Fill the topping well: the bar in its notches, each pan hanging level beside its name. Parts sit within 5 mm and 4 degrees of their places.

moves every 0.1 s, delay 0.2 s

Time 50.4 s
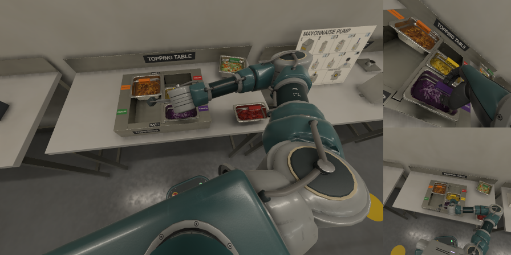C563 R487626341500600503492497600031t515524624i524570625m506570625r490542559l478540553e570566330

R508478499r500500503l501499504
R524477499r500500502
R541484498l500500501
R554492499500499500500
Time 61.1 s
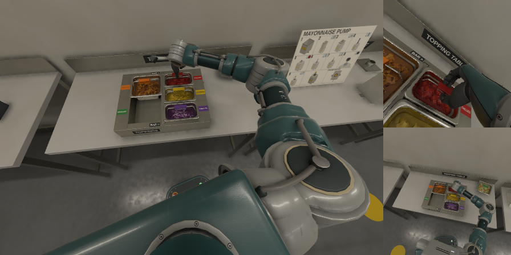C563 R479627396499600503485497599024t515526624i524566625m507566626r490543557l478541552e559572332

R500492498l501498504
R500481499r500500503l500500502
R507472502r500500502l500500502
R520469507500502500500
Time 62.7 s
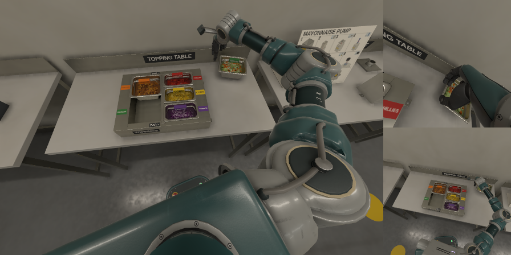C563 R534614419500600503505497600032t515523624i524570625m507571626r490540566l479539559e582564325

R554500521501506500500
R550504520501505499500
R538511515500504499500
R523519508
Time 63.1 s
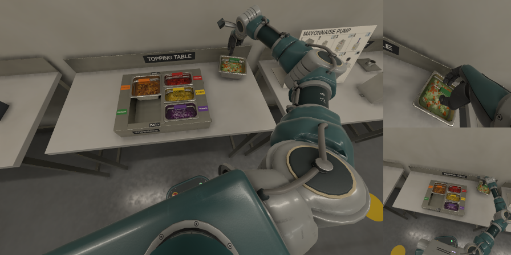C563 R556614429500600503513497599032t515523624i524570625m507571626r490540566l479539559e583563324

R509518502
R502510499501501500500
hold
hold
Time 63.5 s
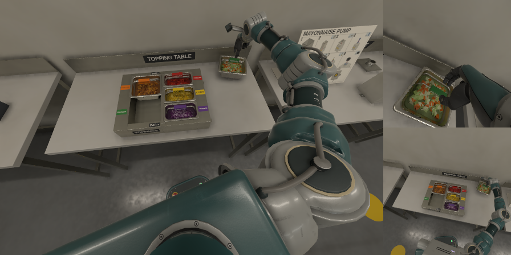C563 R565621432500600502515498599032t515523624i524570625m507571626r490540566l479539559e580565325

R499499498
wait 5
R498498498
hold
hold
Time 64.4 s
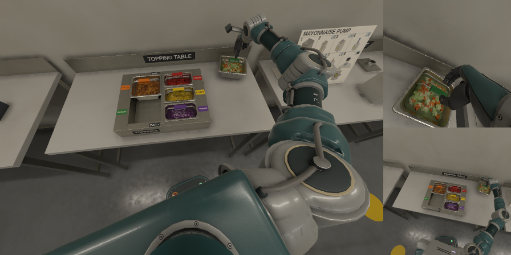C563 R565621432500600503516497599032t515523624i524570625m507571626r490540566l479539559e580565325

R500499498
hold
R499504498
R498513498500499500500
R497521498t500505500i500496500m499494499
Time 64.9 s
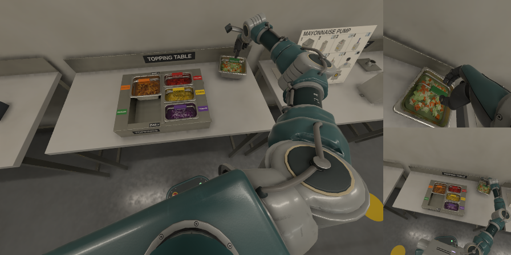C563 R565621432500600503516497599032t515523624i524570625m507571626r490540566l479539559e580565325

R497524498
R498518499i500496500m500494500e492505502
R499509498t500504500i500495500m500496500
Rt500504500m500496500
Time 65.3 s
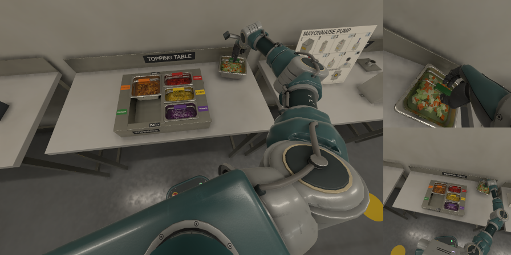C563 R564629432500600503515497599024t515527624i524566625m506566625r490540566l479539559e579568325

Rt500504500i500495500m500495500
Rt500504500i500495500m500495500
Rt500501500i499500500m500499500
Rt500509497i499497498m500496497r500500499l500500499
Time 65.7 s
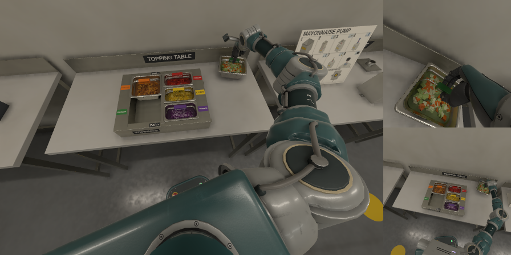C563 R564631432500600503515497599016t515531625i524562626m506562626r490540566l479539559e578568326

Rt501517494i498493497m500492496r500500497l500500497
Rt502522492i498489497m499489495
Rr500500497l501501497
Ri499489496m499489495r500500497
R500497498l501501498
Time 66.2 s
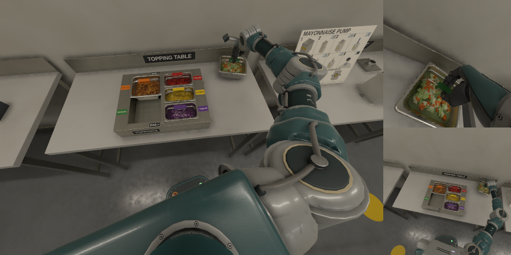C563 R564631432500600503515497599013t515533624i523561625m506561625r490540563l479539556e578568326

R500489498r500500497l500500498
R499478498
R498460498r500501497l500500498
R497445497
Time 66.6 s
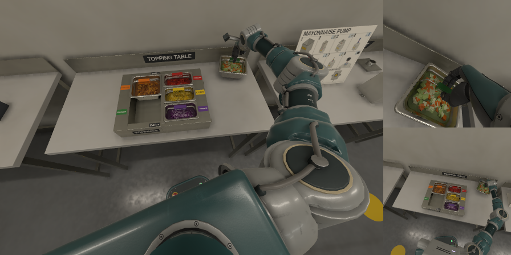C563 R564630432500600503515497599013t515533624i524560625m506560625r490540560l479540554e578568325

R495436495
R490437491500499500500t502522492i498491497r500501499l500501499
R479445483500498500500
R468454476500498500500e509484496
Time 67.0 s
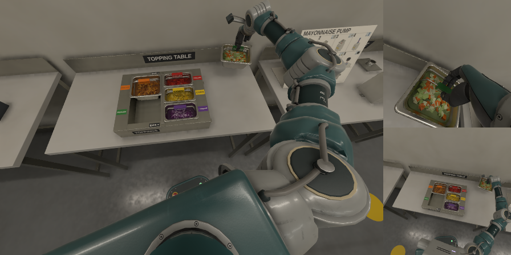C563 R563609431500600503515497599013t515533624i524560625m506560625r490541557l479540552e582561324

R458469469500497500500r499501499l500501499e509490495
R452482466500497500500e507495495
R449493463499497500500e503500498
R448497463499497500500e500500500
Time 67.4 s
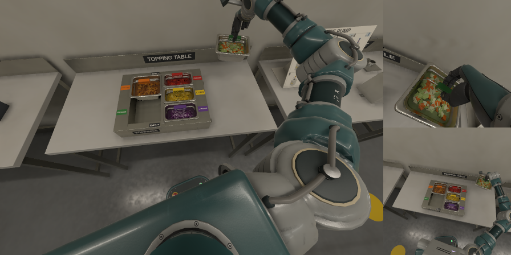C563 R552594424500600504512496599013t515533624i523560625m506560625r490542557l478542551e586556322

R448498463499496500500
R448499463500496500500
R448498463500497500500
R449499463499497500500
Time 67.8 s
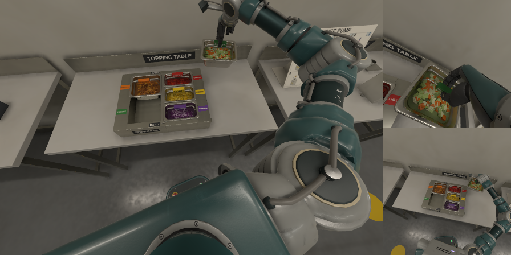C563 R530592407501600503507497600013t515533624i523560625m506560625r490542556l478542551e588555322

R449498463499497500500
R449499463500496500500e482501511
R449498462500496500500e479501512
R449498463500497500500e476502513
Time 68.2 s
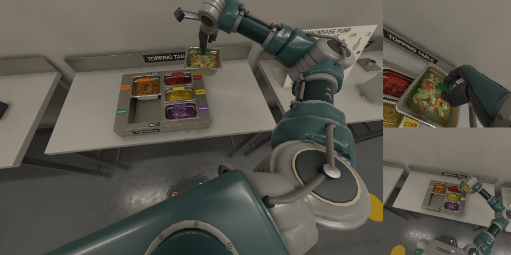C563 R510592393501600503503497600013t515533624i523561625m506560625r490542556l478542551e583556325

R449498463499497500500e469503515
R449499463499497500500e468503514
R449498463500496500500e463501514
R449499463500496500500e461501513
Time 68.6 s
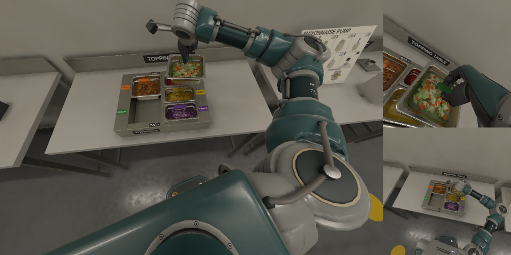C563 R490592378500600503499497600013t515533624i523561625m506560625r490542556l478542551e573557330

R449498463500497500500e457501512
R449498463499497500500e454501510
R449498463500497500500e452503507
R450499463500496500500e450502504
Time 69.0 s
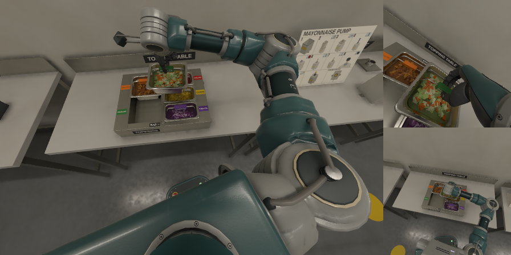C563 R470592364500600503494497600013t515533624i523561625m506560625r490542556l478542551e557558336

R451503463500496500500e452501502
R453509465500497500500
R462522472500498500500
R472532480
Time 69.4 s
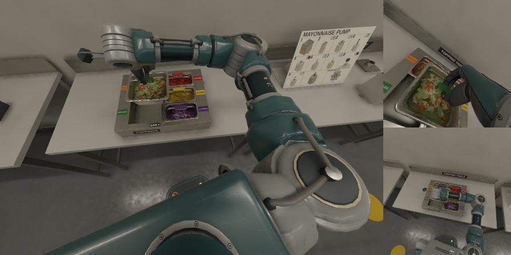C563 R453593351500600503489497599013t515533624i523560625m506560625r490542556l478542551e537559338

R486535489500499500500
R495526495
R499513498
hold
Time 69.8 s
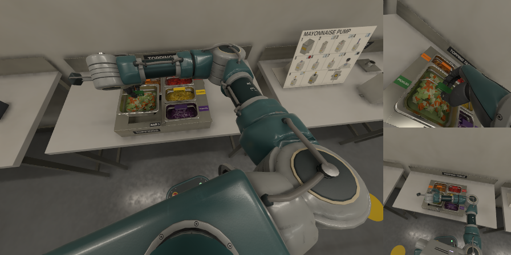C563 R441606343500600503487497599013t515533624i523560625m506560625r490542556l478542551e526565336

hold
hold
R500499499
hold
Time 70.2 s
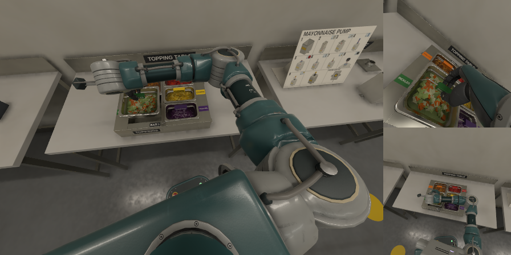C563 R441608343500600503487497599013t515533624i523561625m506560625r490542556l478542551e526567335

hold
hold
hold
hold
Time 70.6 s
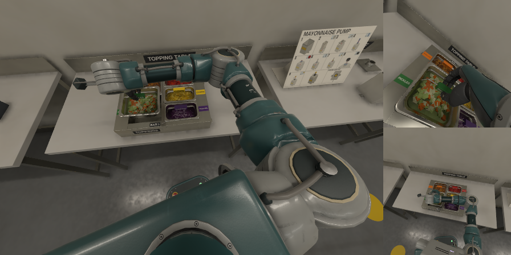C563 R441608343500600503487497599013t515533624i523561625m506560625r490542556l478542551e526567335

hold
R500498499
hold
hold
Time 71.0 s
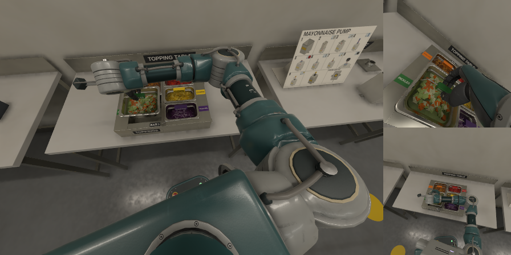C563 R441608343500600503487497599013t515533624i523561625m506560625r490542556l478542551e526567335

hold
R500505497
R500513496500499500500e502505499
R500525496e502509498
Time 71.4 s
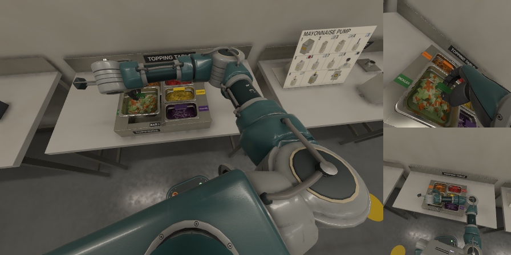C563 R441608343500600503487497599013t515533624i523561625m506560625r490542556l478542551e526567335

R499530497
R499531497
R498526497t501516495i499493498m500492497r500501500
R499520498t500506498i500497499m500497499
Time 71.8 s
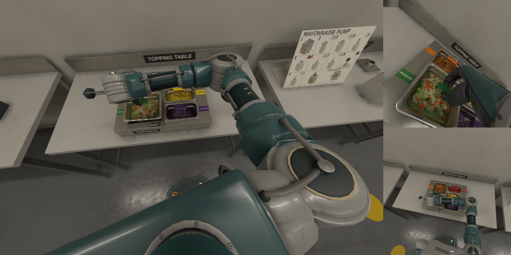C563 R441619342500600503486497599013t515533624i523561625m506560625r490542556l478542551e527571335

R499514498t500499500i500501500m500501500r500499500
R500506498t500499500i500501500r500499500
Rt500498500i500502500m500502500
Rt500497500i500502500m500502500
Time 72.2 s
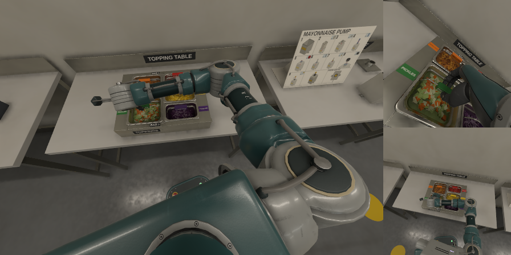C563 R441626342499600503486497599016t515531624i524562625m506562625r490542556l478542551e527576333

Rt500494500i500505500m500505500r500500501l500499501
Rt500493500i500507500m500507500r500498503
R499500499t500495500i500505500r500499506l501498505
Rr500499504l501499503
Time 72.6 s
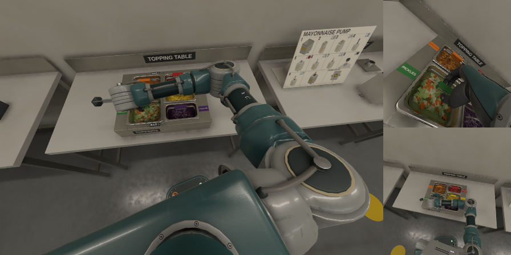C563 R441627342500600503486497599025t515527624i524567625m506566625r490542557l478541551e527576333

R499496499r500500503l501499506
R500489499r500500502
R501478498r500500502l500499504e500487504
R503467497r500500502
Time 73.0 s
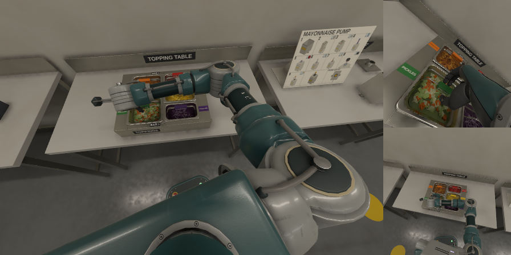C563 R441626342500600503486497599032t515523624i524570625m506571626r490540562l479540557e527576333

R508459494t500494500i500506500m500505500r500500502
R515456489t500491500i500509500m500509500r500500502
R523458485e515480506
R530463481e522467508
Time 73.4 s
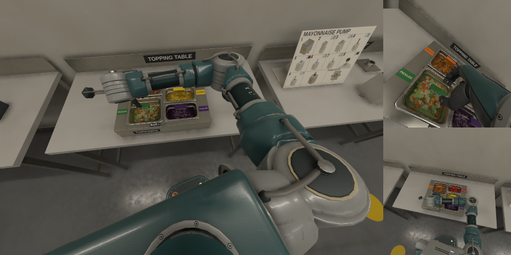C563 R443613340499600503486497599038t515520624i524574626m506574626r490540565l478539560e527571335

R534468479e524458507
R533472479e525456505
R527478482
R519484487
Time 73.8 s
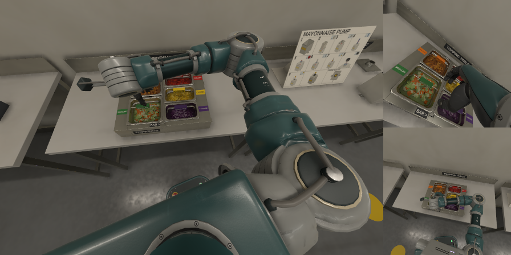C563 R454600334499600503486496599050t515515624i524579625m506580626r490540566l478539560e535559338

R511491492
hold
hold
hold
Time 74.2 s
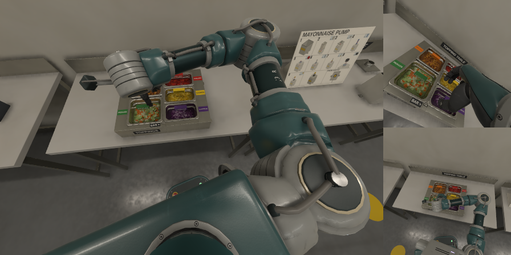C563 R462593329499600503486497599050t515515624i524579625m506580626r490540566l478539560e541552338

hold
hold
hold
hold
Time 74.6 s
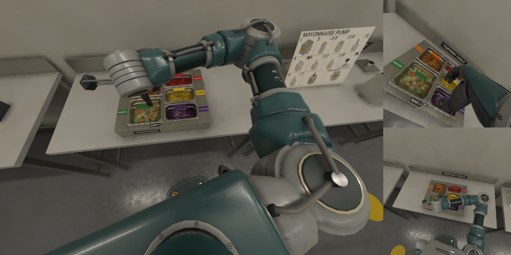C563 R462594329500600503486497599050t515515624i524579625m506580626r490540566l478539560e541552338

hold
hold
hold
hold
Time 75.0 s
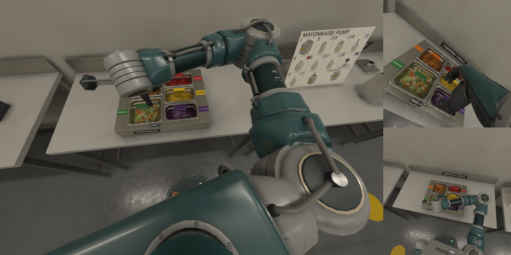C563 R462594329500600503486497599050t515515624i524579625m506580626r490540566l478539560e541552338

done
